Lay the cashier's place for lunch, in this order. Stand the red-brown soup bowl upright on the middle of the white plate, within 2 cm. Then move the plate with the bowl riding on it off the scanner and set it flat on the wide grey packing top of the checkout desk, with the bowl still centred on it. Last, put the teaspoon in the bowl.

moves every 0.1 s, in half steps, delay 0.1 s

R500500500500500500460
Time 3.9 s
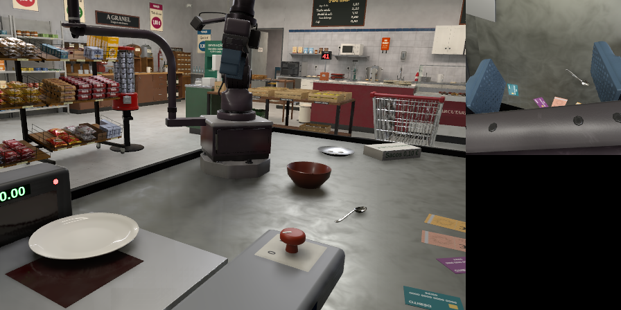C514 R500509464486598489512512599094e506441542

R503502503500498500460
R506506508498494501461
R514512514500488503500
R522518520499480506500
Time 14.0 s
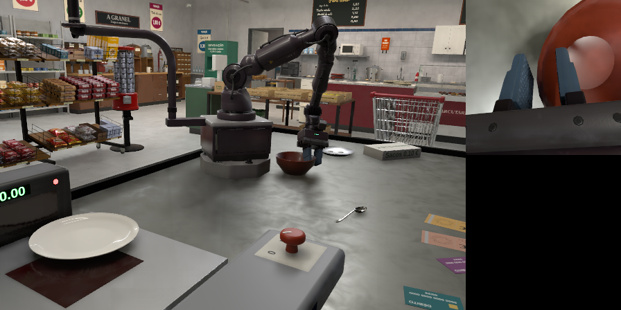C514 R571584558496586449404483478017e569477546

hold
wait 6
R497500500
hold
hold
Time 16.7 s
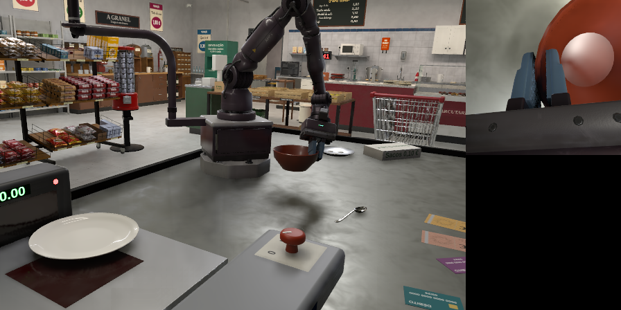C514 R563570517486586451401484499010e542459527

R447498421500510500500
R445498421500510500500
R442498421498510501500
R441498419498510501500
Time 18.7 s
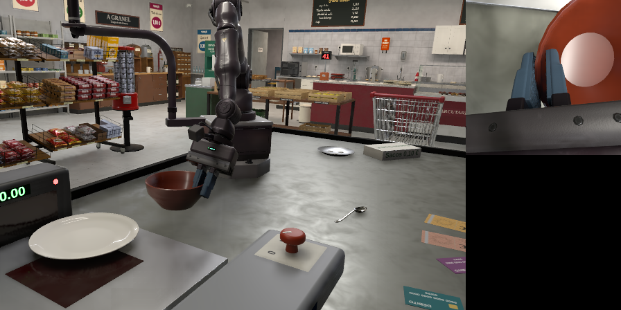C514 R483570435471586457406483530010e495470504

R405498449500504500500
R408500452
R416504453
R426510452
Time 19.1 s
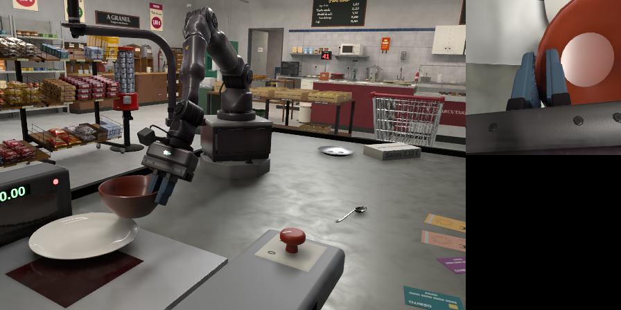C514 R462570424471586458407484532010e479480502

R443512456
R461512465
R477510475
R489506483
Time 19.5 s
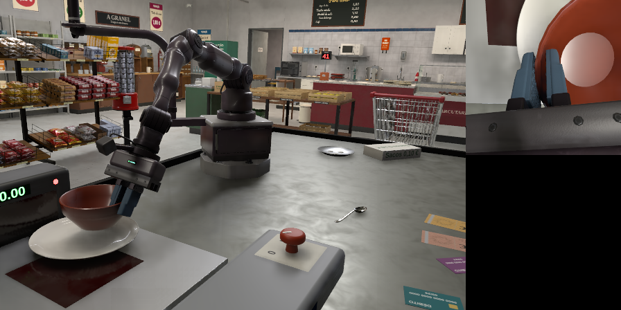C514 R448572415471586458407484532010e471494500

R495502491
hold
hold
hold
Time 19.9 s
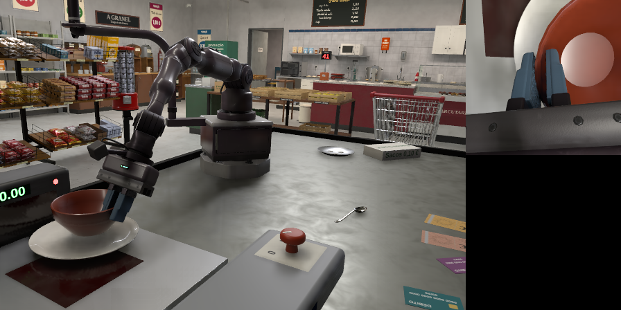C514 R447574413471586458407484532010e470498499

hold
R497506500501502502500
R493514498
R492522496
R492526496
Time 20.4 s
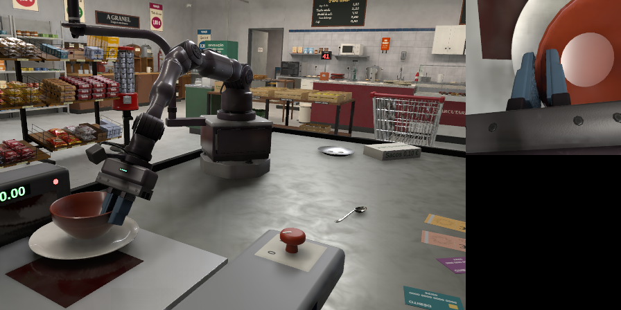C514 R446576412470586459407483533010e471499499

R493520498
R497514500500502500520
hold
hold
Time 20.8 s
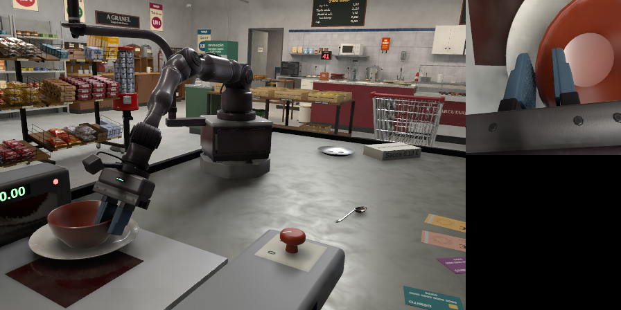C514 R445580412470586459407483534030e471504498

hold
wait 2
R503492503
R505480503
R509466508497502497500
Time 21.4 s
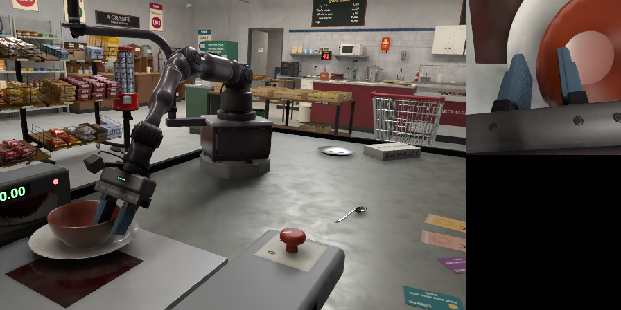C514 R445579412470586459407483533030e471503498

R512458514494506492500
R514460517488512489500
R515466521486518483500
R512474524483520480500
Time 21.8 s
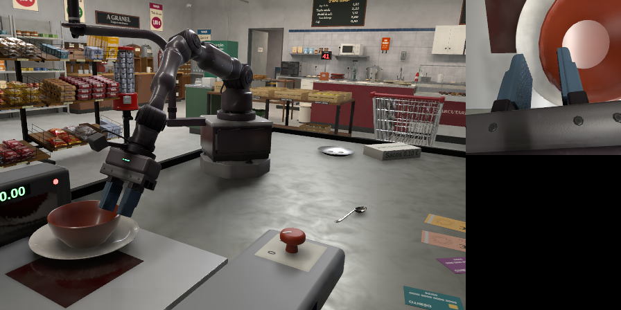C514 R448570415472585455409492540030e470493501

R508482525482520478490
R503492529481520477500
R497498531481522477500
R494504531481522477500
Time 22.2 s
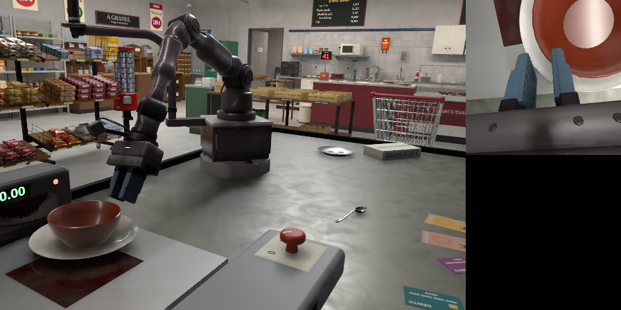C514 R449567422479582447417513554020e469482506

R492506530481522477500
R488508533481520477500
R488508533482520478500
R488510533482522478500
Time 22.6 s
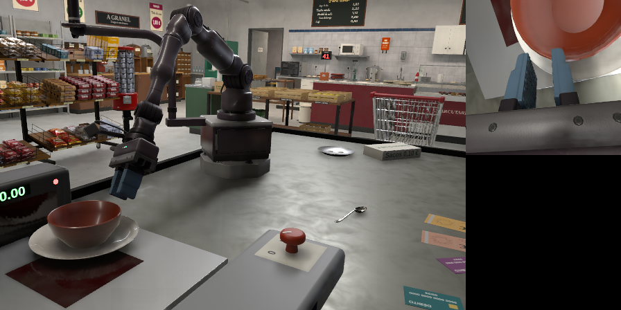C514 R446569430484576437433538564020e471476508

R490508532481522477500
R488508533481522477500
R487508534482522478500
R486508533482522478500
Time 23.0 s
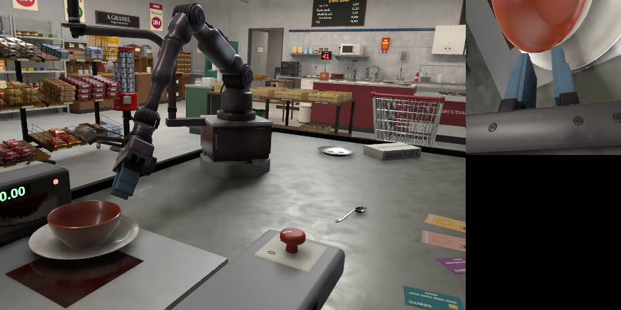C514 R444570436485570430450555566020e472475509

R487508532481520477500
R488508533481520477500e485504507
R490508532482522478500e496504501
R490510529482522478500e492510499
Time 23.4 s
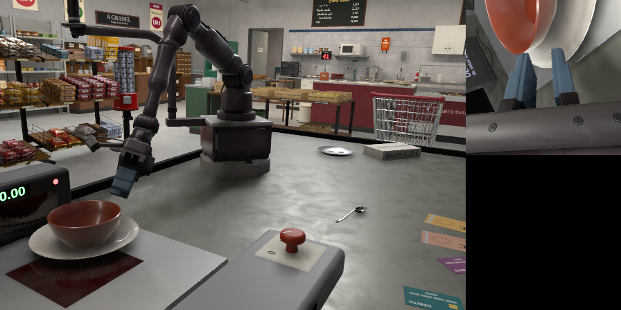C514 R441572443485562423472572564020e468475511

R491514523479522478500e489518496
R493522514481522480500e493526488
R495528504482520478500e491532486
R496528498483518480500e494536484
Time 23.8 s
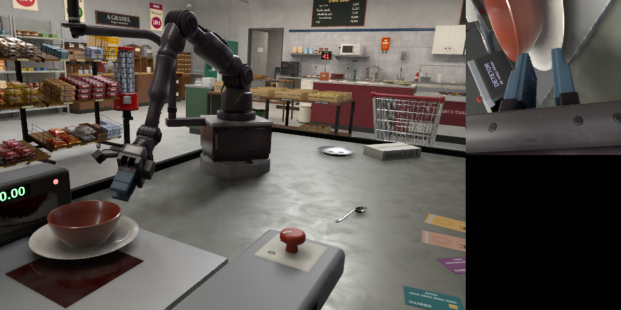C514 R440576447481553418495583555020e467479510

R497526497485518482500e500534482
R500520497488512486500e500526487
R499512498494508492500
R499504498497504497500
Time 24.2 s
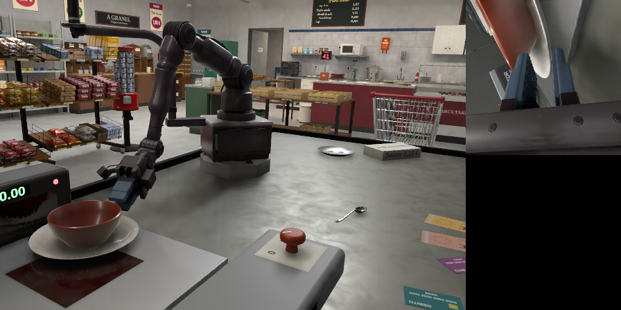C514 R439580447478547415511588546020e466486506

hold
hold
R499504496
R497508490
R497514481
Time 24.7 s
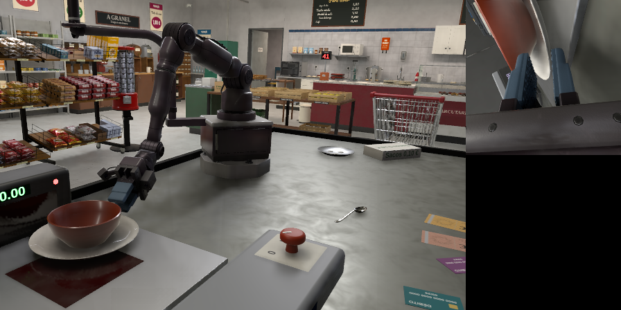C514 R439581446477547415512588545020e466487506

R496516477
R495514478
R493508480
R495506481
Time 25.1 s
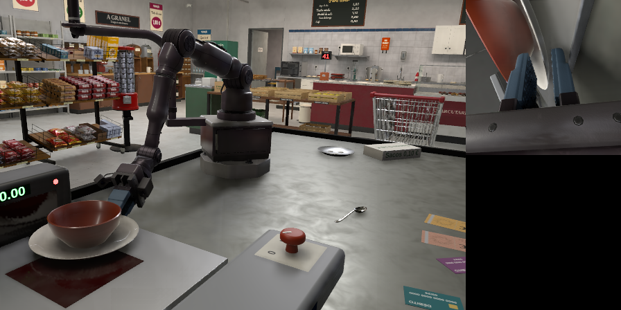C514 R438584442477547415512588545020e466491504

R496502483
R498502486
R498502488
hold
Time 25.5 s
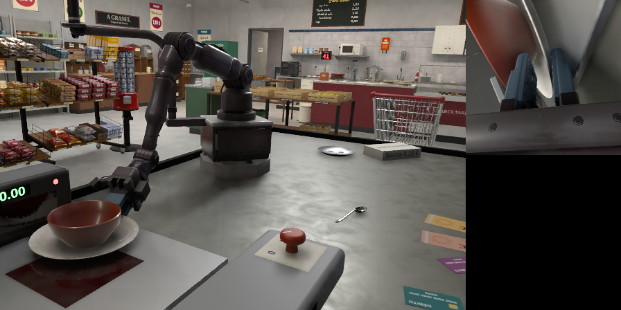C514 R437585438477547415512588545020e466493504

R499502496500500500492
hold
hold
hold
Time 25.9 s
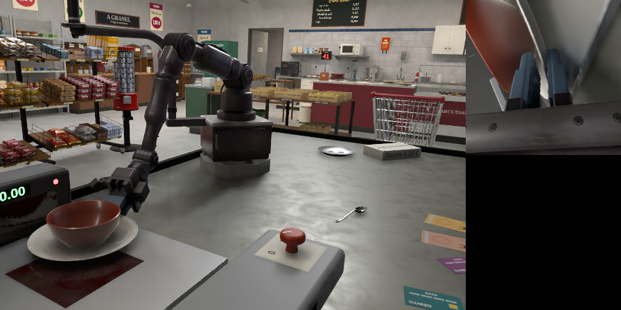C514 R437585438477547415512588546012e466493503

R500498500498500501488
hold
hold
hold
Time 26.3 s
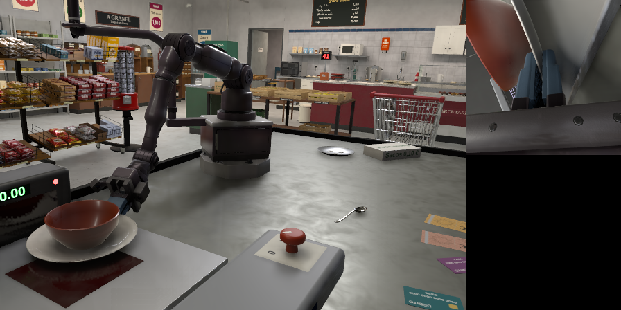C514 R437585437477547415512588545004e466493503

R500496500497500500500
R500492500493500501500
R499488498490500503500
R497484497485500504500
R499486498487500503500
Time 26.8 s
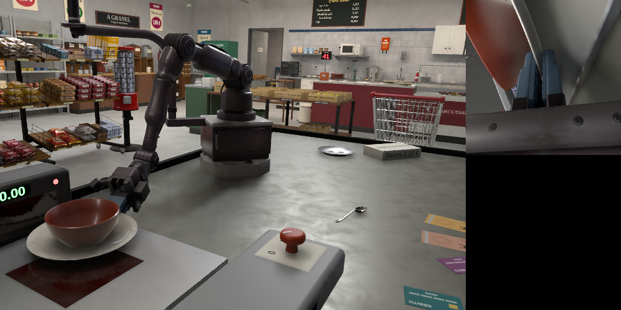C514 R437584437477544413511590542004e466493503

hold
R500492500494500502500
hold
hold
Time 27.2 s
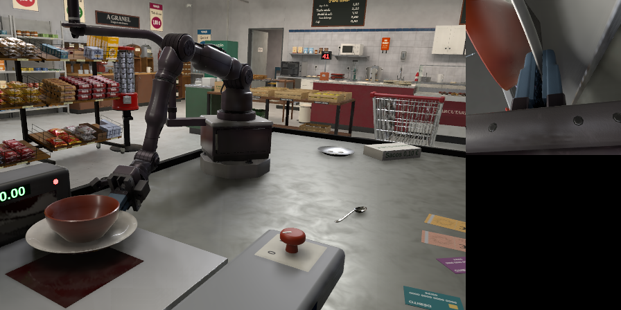C514 R437583438476540411510592539004e466493503

R502496499496500501500
R504494499496498501500
R514492501496494501500
R525492502496492501500
R541492505496486501500
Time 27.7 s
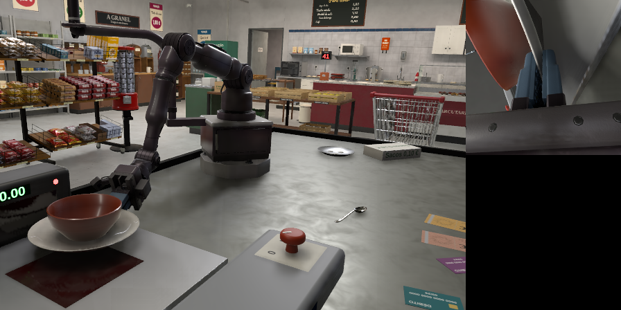C514 R438582438478540411509592539004e466493504

R555490506497480500500
R570490512498476501500e507482502
R582492517497472503500
R589494522496468501500
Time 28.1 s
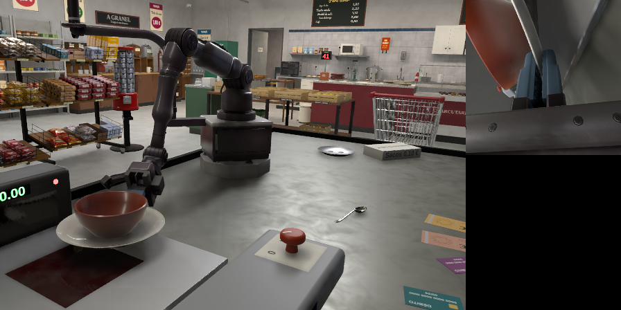C514 R450580440491540409504592540004e468489504

R593494527497466500500
R593496534497464500500
R590496537497464500500e510490499
R586496543497464500500e506492501
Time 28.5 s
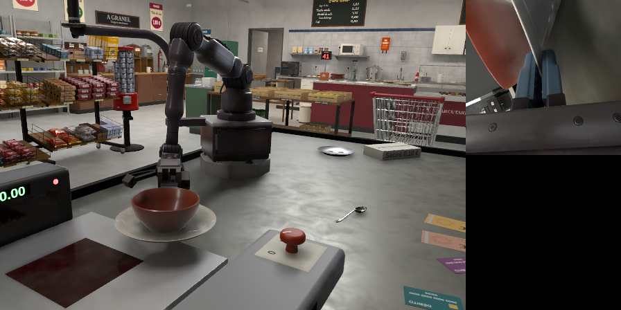C514 R470580446514540410493592540004e471486503

R582494546497464500500
R576496551497464500500
R570496556496464498500
R564498558496464498500
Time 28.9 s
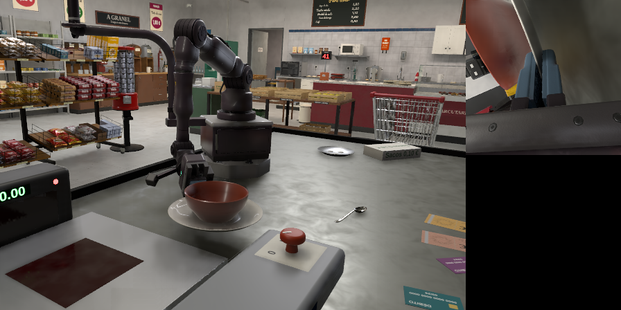C514 R490579458541541419481591536004e474484502

R559500555497466500500
R547506550497472500500
R539510543499476498500
R529516535500482500500
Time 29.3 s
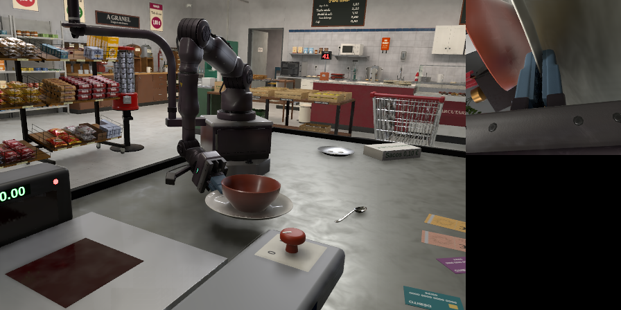C514 R501580468558541429473591530004e476485501

R520518527500488500500
R511520517500492500500
R505520509501496502500
R500516503501498502500
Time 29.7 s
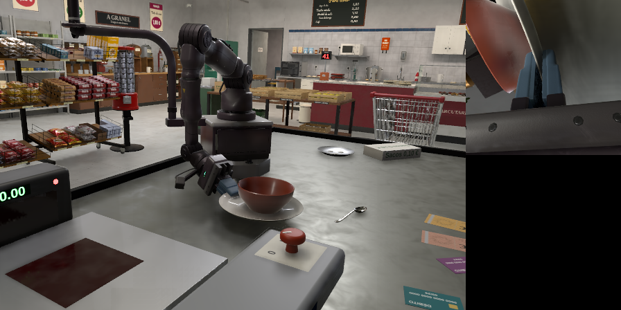C514 R506584474564543437468590529004e477488499

R500510500502500499500
R500504500500500497500
R500502500504500499510
R500502500503500500508
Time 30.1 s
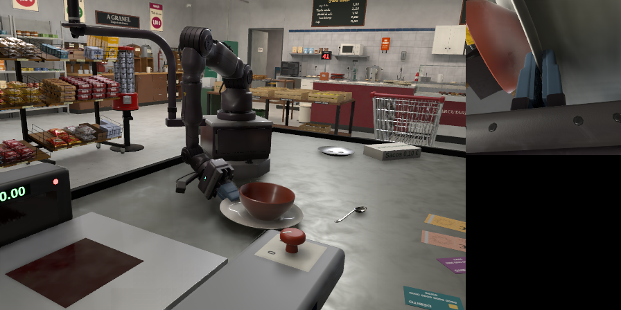C514 R506587475564546438466589531004e478490498

R500502500500500500506
hold
hold
hold
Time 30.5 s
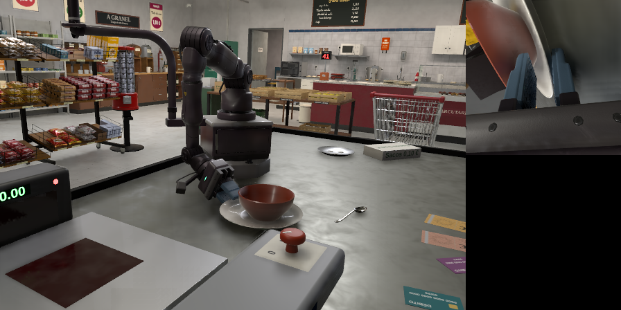C514 R506587475564547439466588532020e478489498

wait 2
R495500504
R492498506
R486494512
R483490517503502503512
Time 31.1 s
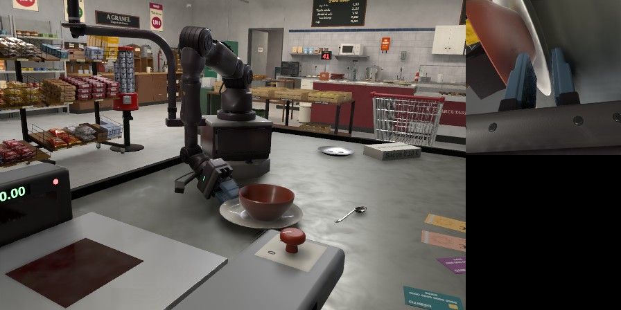C514 R505587476564547439466588532020e477489499

R484480521505504509500
R490470522508506516500
R510462515514508523500
R533460509516510526500
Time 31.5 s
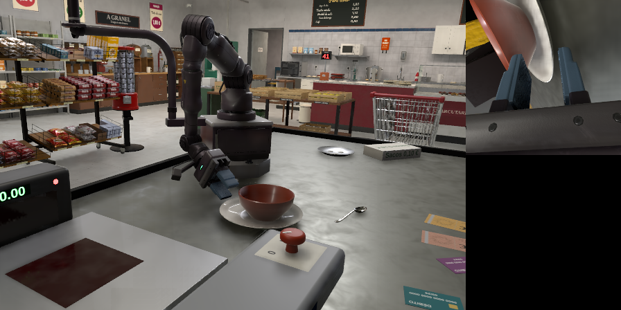C514 R502582480557556439459583538032e478482501

R556462505516510528500
R572466505517510530500
R578468506518510531500
R576468504517510530500
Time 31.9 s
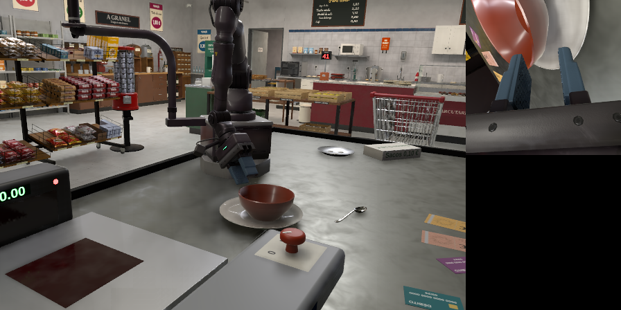C514 R515574481538574444446567551032e497465507

R575472500517512530500
R577478493517512530500
R577490483516510528500
R576504476516510526500
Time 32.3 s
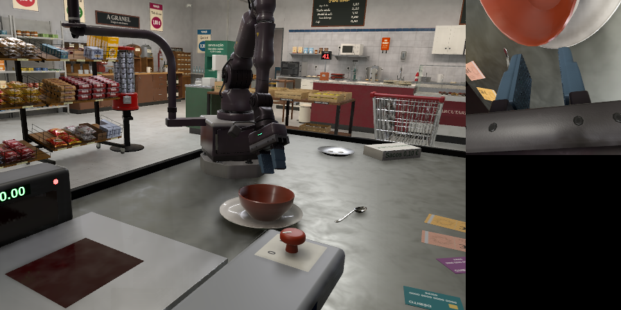C514 R532568481515586452438546563032e520453521

R578514469515510524500
R581520463515510524500
R585522458515510527500
R586522457516510528500e613588533
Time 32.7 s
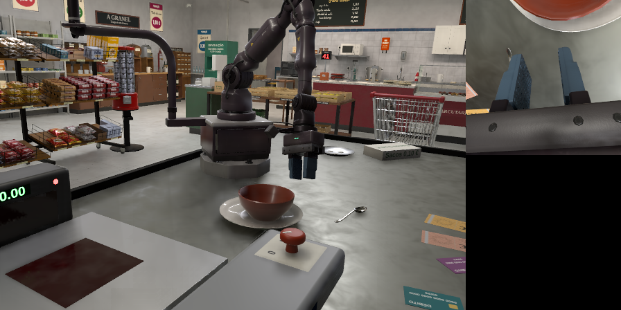C514 R551572472491593464436523574032e552464531

R583520459515508527500e589592519
R579518463513508525500
R561516470511506519500
R540510480507504512500
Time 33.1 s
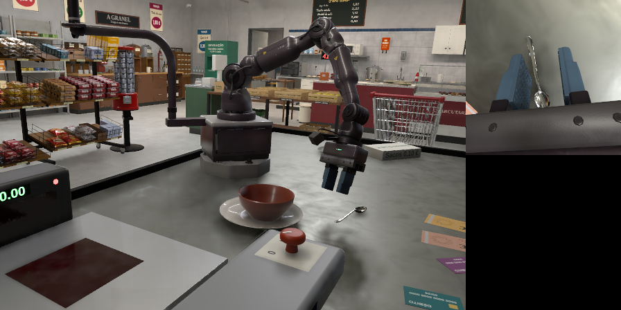C514 R566576465473593473438505579032e565480533

R521504488
R506502495501500502500
hold
R500500500500500500500
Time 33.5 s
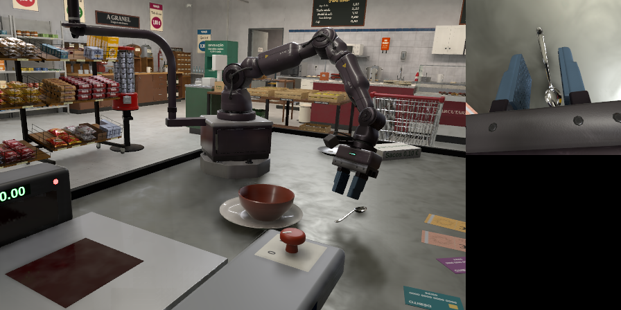C514 R570577462469592476439500579032e568487531

hold
R502506499
R502514499500498497500
R502528499503496495500
R500544497505494496500
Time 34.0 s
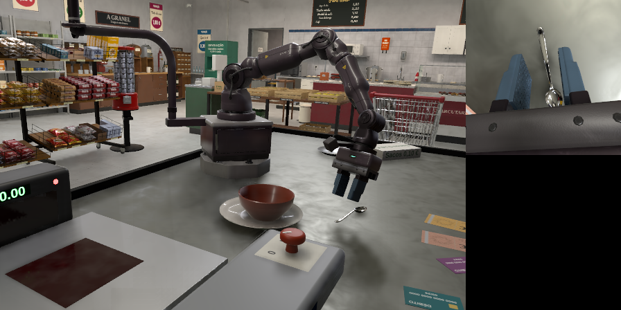C514 R570579462470593476438500579032e568487531

R500546497503494495500
R502540499502496496488
R502528499
R500518500
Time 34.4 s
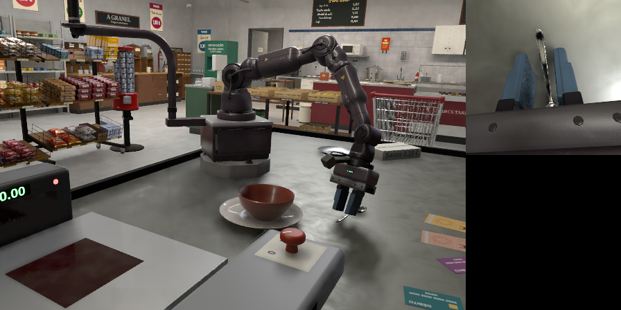C514 R571588462474594478436500577020e567492527

hold
R500502500
R500500500500500500480
hold
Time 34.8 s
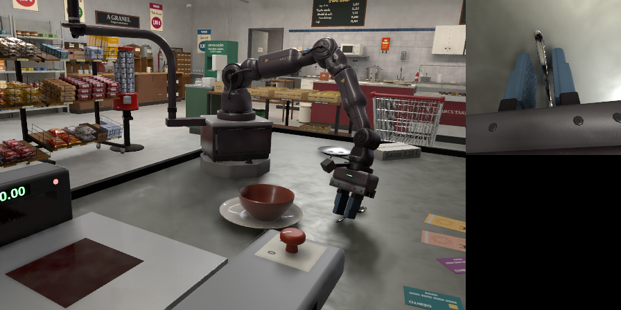C514 R571590462474594477436501577010e567494526

R500500500
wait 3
R500502500
hold
hold
R500494500
R497482500
R487462497500500503500
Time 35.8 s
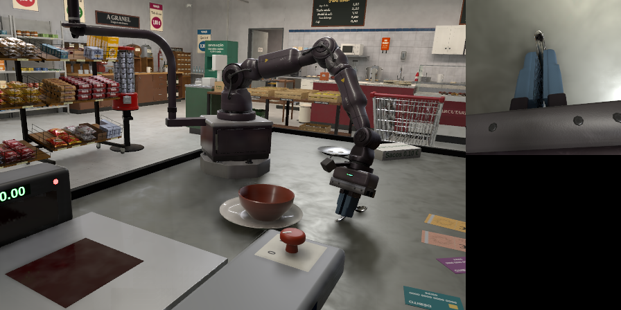C514 R570588462474594477436501577005e567492526

R475446498497500505500e498464520
R456432495492500509500
R438424492490502513500
R421428490487502516500
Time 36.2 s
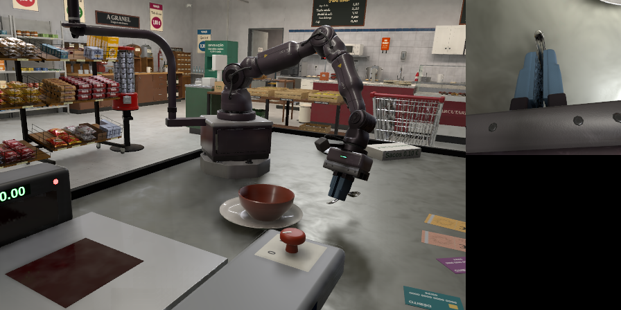C514 R563576461469591474436500577005e566485530

R407438489485502520500
R399456488484502521500
R392470486484502521500e507500512
R390482487484502521500
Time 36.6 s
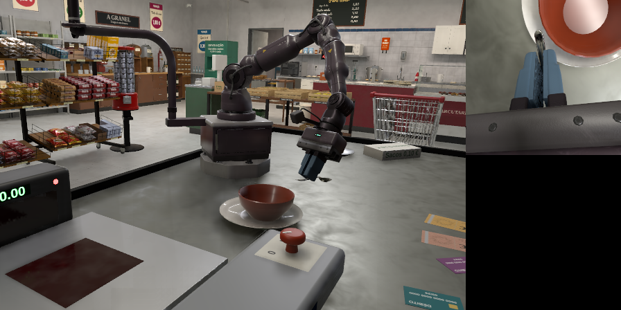C514 R542564458456583464437500578005e565478534

R393492487484500521500
R410508489484500518500
R431524492486502517500
R454538494490502513500
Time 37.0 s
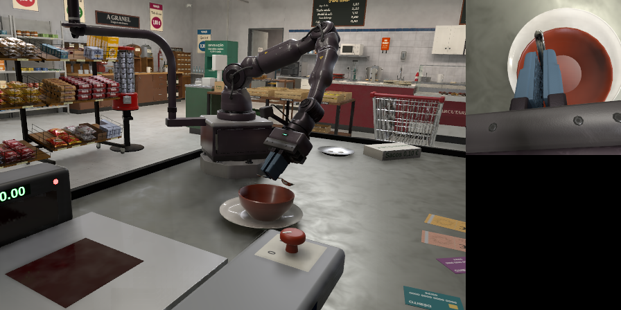C514 R521564455445571455437500578005e567482534

R472546497494500508500
R485538497497500505500
R492524499497500503500
R497510500498500501500
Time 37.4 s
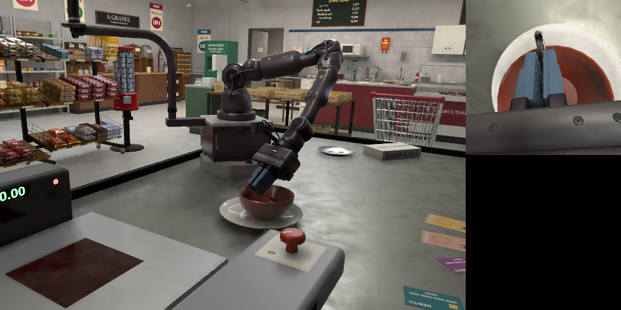C514 R515572454440565453438500578005e570494531

hold
R500500500
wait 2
R500502500
R500506500
R497512500500502500500
